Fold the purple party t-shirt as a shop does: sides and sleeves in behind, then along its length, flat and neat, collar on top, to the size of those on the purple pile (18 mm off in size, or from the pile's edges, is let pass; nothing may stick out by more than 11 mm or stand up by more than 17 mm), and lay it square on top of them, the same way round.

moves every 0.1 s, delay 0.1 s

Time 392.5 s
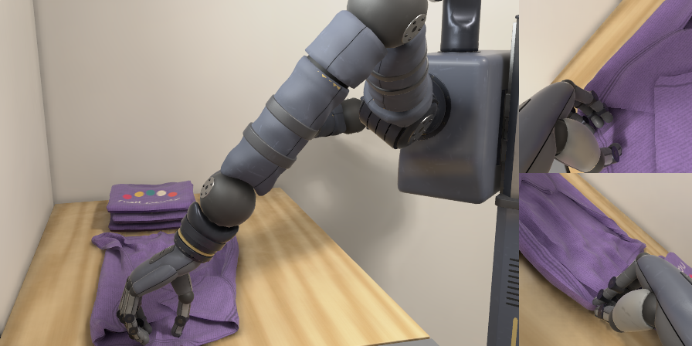C513 R477597558491598484411485457000t514541624i522550626m503550625r487547621l473549609e555553638 L461601447501600500600499495029t515475624i521432625m504431625r487436622l473434609e536492439

R499501504
R500501502
R500500501
hold
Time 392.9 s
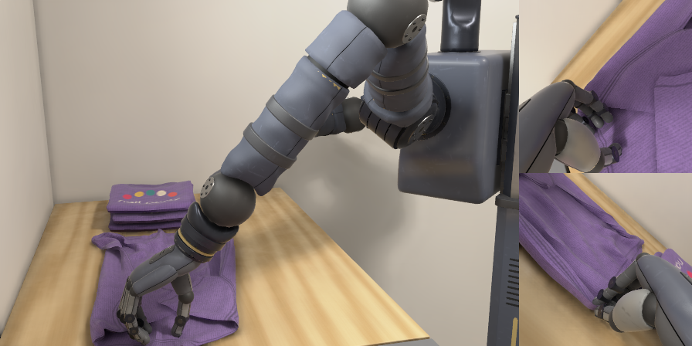C513 R477597559492599486411486457000t514541624i522550626m503550625r487547621l473549609e555553638 L461601447501600500600499495029t515475624i521432625m504431625r488437622l473435609e537492439

hold
hold
L501497500i500499500r500499500l500499500
L501492501500501500500t500503501i500497501m500498501r500495500l500495500
L500487502500503501500t500504500i500495500m500496500r500490500l500491500
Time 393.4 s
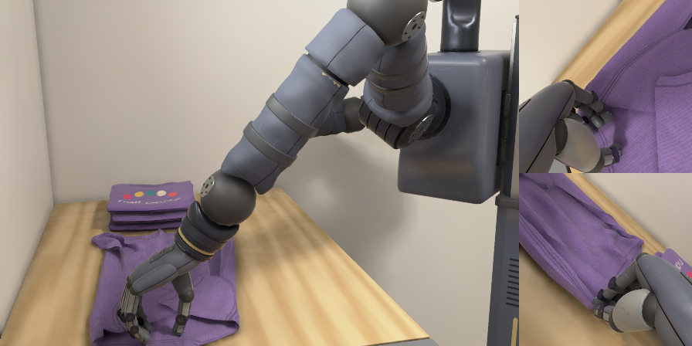C513 R477597559492599486411486457000t514541624i522550626m503550625r487547621l473549609e555553638 L462600447501600500600499495030t515476624i521431625m504430625r487436622l473434609e536492439

L499485503500505501500t500504500i500496500m500496500r500490500l500491500
L499487504500509501500r500494500l500494500
L499490505500513500500
L500492506500515500500
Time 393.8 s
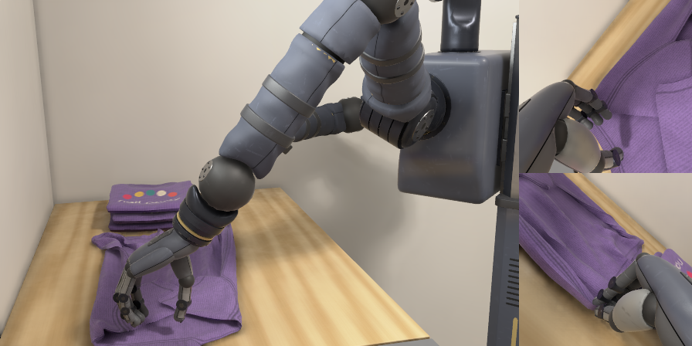C513 R477597559492599486411486457000t514541624i522550626m503550625r487547621l473549609e555553638 L461595448500600500599500484039t515480624i521427625m504426625r487426622l472424609e535485444

L500493507500515500500
L500493508500515500500
L499494509500515500500
L498495510500515500500
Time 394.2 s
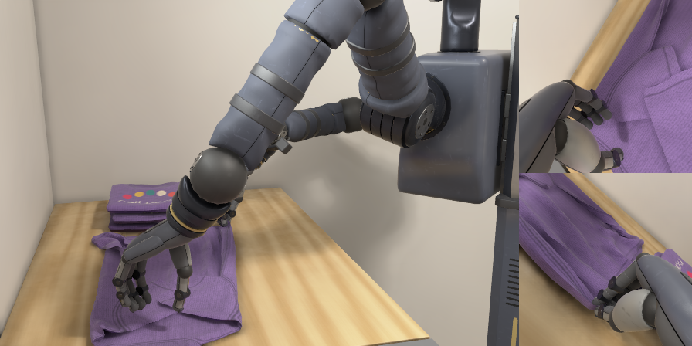C513 R477597559492599486411486457000t514541624i522550626m503550625r487547621l473549609e555553638 L461592451500600500594500465039t515480624i521427625m504426625r487425622l472424609e530481449

L499495511501515500500
L499496512501515500500
L499496512500515500500
L499497514500515500500
